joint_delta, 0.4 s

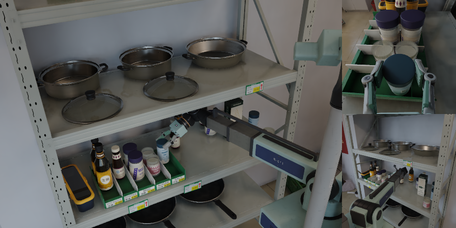R joints -15 89 114 113 62 -80 -85, 700 376 123, -6 88 -47, 100 7 0, 56. Torso joints 628. Base. Camera -533 889 1075, 78 -36 -51, -44 -89 -5

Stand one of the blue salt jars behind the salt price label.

R501492500500500503493490
